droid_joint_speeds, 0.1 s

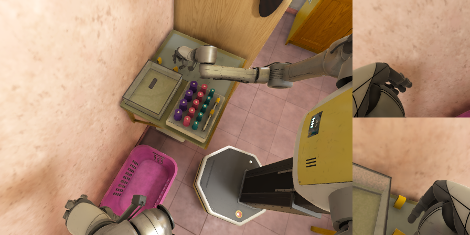R joints 5 23 -15 94 -9 -56 55, 623 -380 93, 22 2 -98, 87 -45 19, 13, tips 15 30 134, 17 72 136, 7 47 80, -11 43 71. L joints 24 50 -11 130 41 -98 41, 580 345 380, 0 0 -100, -100 0 0, 104, tips 9 10 133, 25 -112 135, 6 -113 135, -11 -113 131. Torso joints 909. Base. Camera 426 245 950, 10 -36 -93, -93 -35 3

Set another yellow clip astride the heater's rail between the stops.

[0.05, -0.06, 0.08, -0.38, 0.08, 0.36, 0.08, 0.87, 0.000, 0.000, 0.000, 0.000, 0.000, 0.000, 0.000, 0.000, 0.000, 0.000, 0.000, 0.000, 0.00, 0.00, 0.00, 0.01, 0.00, 0.00, 0.00, 0.00, 0.000, 0.000, 0.000, 0.000, 0.000, 0.000, 0.000, 0.000, 0.000, 0.000, 0.000, 0.000, 0.000, 0.000, 0.000, 0.00]
